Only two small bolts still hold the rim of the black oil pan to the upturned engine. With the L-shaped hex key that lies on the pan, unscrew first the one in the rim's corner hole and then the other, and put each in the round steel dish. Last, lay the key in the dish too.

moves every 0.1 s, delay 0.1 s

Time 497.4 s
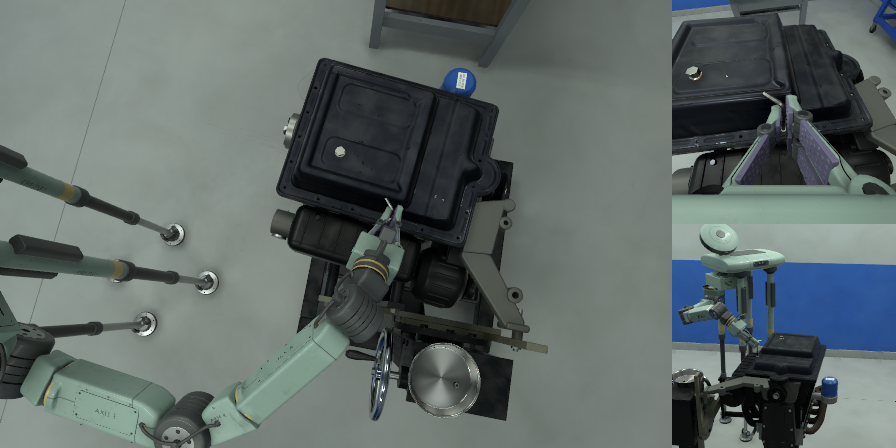C580 R525715293524560577595502468004e435706204

R502501500501480499500
R501500501500485499500
R501496501500492499500
R501492501500499499500
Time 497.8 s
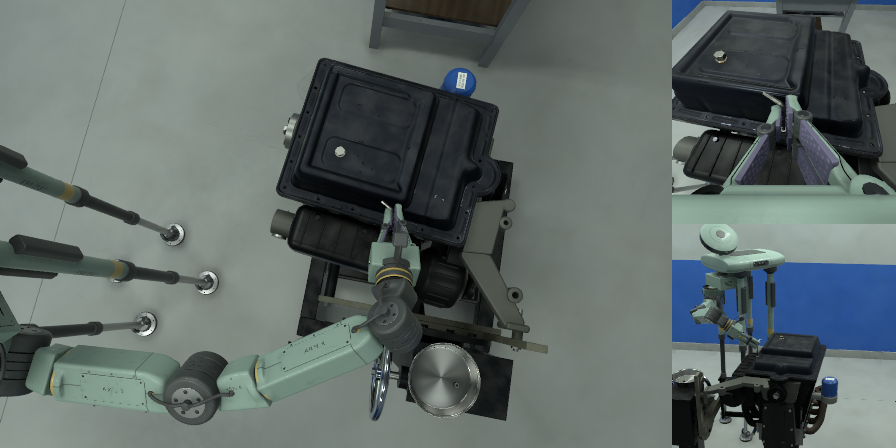C580 R525714293506559581600501491004e438702219

R500491500500508499500
R499495499499516499500
R499499500499524500500
R498499501500531500500
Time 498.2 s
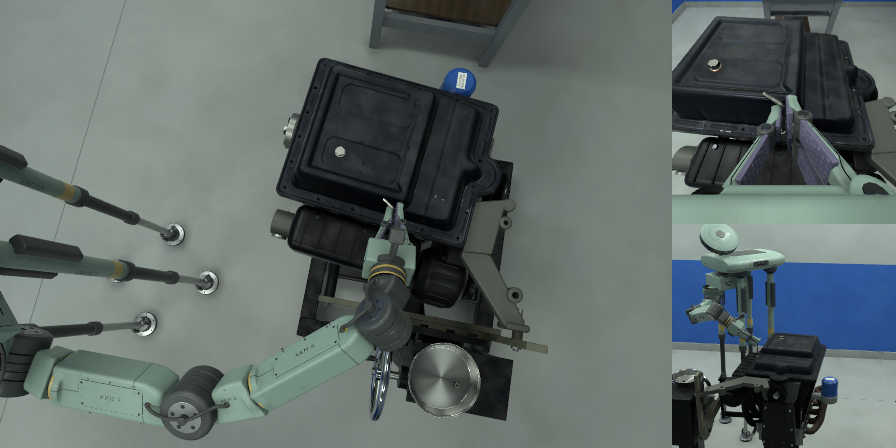C580 R525712293524560577595500470004e435704205

R496499501500534500500
R496499501500535500500
R497501502500533500500
R497501503501533500500e494466504
